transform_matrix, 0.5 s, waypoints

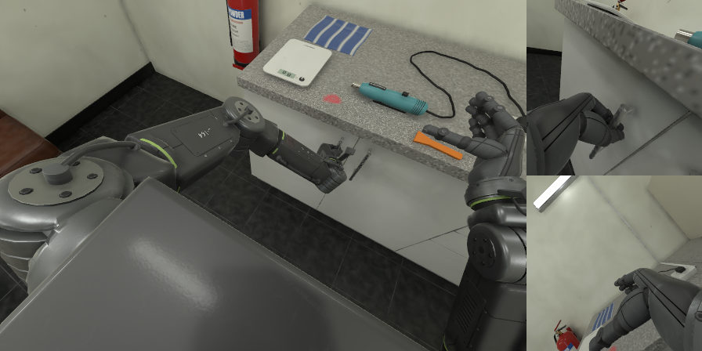R 472 -92 1100, 50 87 -4, 86 -49 17, 81, tips 13 -10 103, 18 89 104, 3 90 105, -11 90 102, -24 88 86. L 620 43 736, 76 -42 -50, -38 -91 18, 0, tips 13 -33 105, 18 -43 106, 4 -42 106, -11 -56 103, -23 -44 92. Camera 110 34 1346, 42 25 -87, 52 -85 0
right matrix: -0.129 0.858 0.498 0.472 0.115 -0.485 0.867 -0.092 0.985 0.169 -0.036 1.100; gripper: 0.081; thumb: 0.013 -0.010 0.103; index: 0.018 0.089 0.104; middle: 0.003 0.090 0.105; ring: -0.011 0.090 0.102; little: -0.024 0.088 0.086
left matrix: 0.528 -0.378 0.760 0.620 -0.048 -0.907 -0.418 0.043 0.848 0.184 -0.498 0.736; gripper: 0.000; thumb: 0.013 -0.033 0.105; index: 0.018 -0.043 0.106; middle: 0.004 -0.042 0.106; ring: -0.011 -0.056 0.103; little: -0.023 -0.044 0.092

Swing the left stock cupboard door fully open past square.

right matrix: -0.130 0.858 0.498 0.472 0.115 -0.485 0.867 -0.093 0.985 0.170 -0.035 1.100
left matrix: 0.526 -0.425 0.737 0.597 -0.077 -0.886 -0.457 0.044 0.847 0.184 -0.499 0.736; thumb: 0.014 -0.047 0.099; index: 0.016 -0.031 0.101; middle: 0.004 -0.040 0.103; ring: -0.010 -0.053 0.101; little: -0.023 -0.040 0.092
